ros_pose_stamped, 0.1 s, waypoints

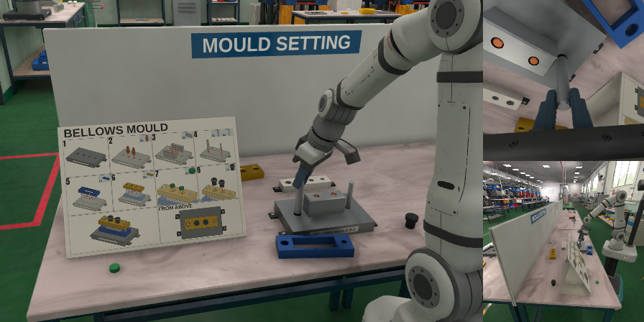R 334 -348 126, 31 -14 -94, 43 90 1, 17. Base. Camera 279 595 622, 19 -88 -43, -97 -22 2
pose: {position: {x: 0.3344, y: -0.3476, z: 0.1259}, orientation: {x: 0.217, y: 0.961, z: -0.036, w: 0.170}}
gripper: {position: 0.0172}
base: {forward: 0.0000, left: 0.0000, turn_left: 0.000}

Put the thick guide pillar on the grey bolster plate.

pose: {position: {x: 0.3345, y: -0.3475, z: 0.1141}, orientation: {x: 0.223, y: 0.959, z: -0.036, w: 0.171}}
gripper: {position: 0.0079}
base: {forward: -0.0012, left: 0.0000, turn_left: 0.001}
